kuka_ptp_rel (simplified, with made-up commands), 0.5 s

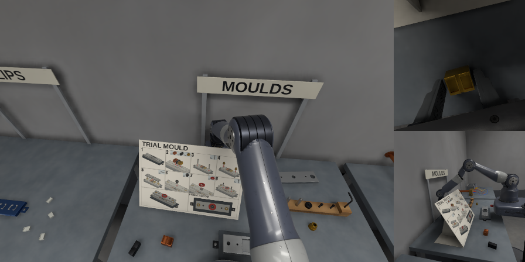R joints -21 71 53 0 56 11, 614 217 26, -1 0 -100, -18 98 0, 42. Torso joints 586. Base. Camera 22 174 796, 70 17 -69, 24 -97 0

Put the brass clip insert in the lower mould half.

PTP_REL {A1 0.28, A2 -1.22, A3 0.34, A4 -0.02, A5 1.03, A6 -1.53}
GRIP(0.0)
